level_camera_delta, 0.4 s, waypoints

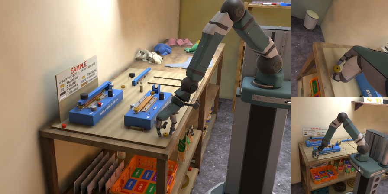R 94 673 1257, 0 100 0, -94 0 -35, 21, tips 15 22 124, 15 71 126, 7 44 74. Base. Camera 701, 0 37 93, 100 -1 0

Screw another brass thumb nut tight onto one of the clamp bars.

R500500500500500500487t500509500i500490500m500500500 B501500500
